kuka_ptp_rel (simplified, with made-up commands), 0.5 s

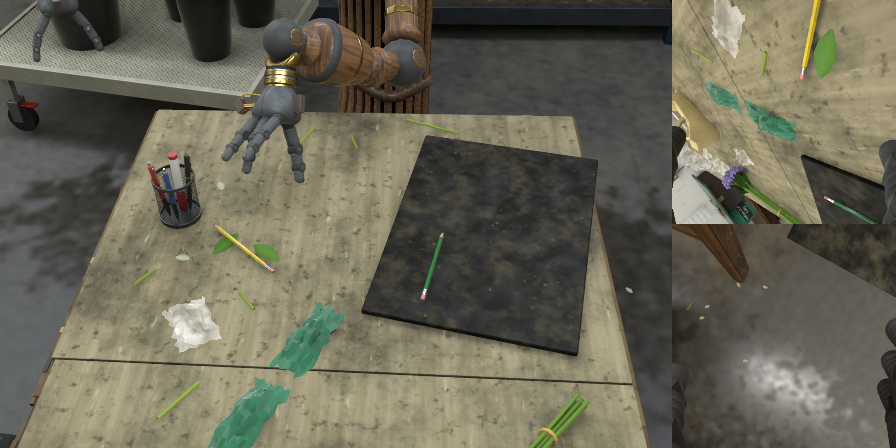R joints 44 10 75 28 -108 22, 692 -247 951, 19 31 -93, 95 -31 9, 126, tips 0 -75 145, 23 74 147, 0 74 147, -23 74 147. L joints 30 36 95 8 -90 9, 662 556 1033, 52 47 -72, -78 -9 -62, 126, tips 0 76 145, 23 -103 129, 0 -74 147, -23 -103 129. Torso joints 751. Camera 1281 1517 1927, -46 -58 -67, -76 64 -4

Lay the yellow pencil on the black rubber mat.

R: PTP_REL {A1 -0.10, A2 0.10, A3 0.17, A4 0.09, A5 -0.05, A6 0.08}
L: PTP_REL {A1 1.37, A2 -1.75, A3 -2.53, A4 -1.67, A5 -0.10, A6 -3.40}
L: GRIP(101.5)
L: SET_thumb({thumb_x 0.0, thumb_y -16.0, thumb_z -0.2})
L: SET_middle({middle_x 0.0, middle_y 17.6, middle_z -0.2})
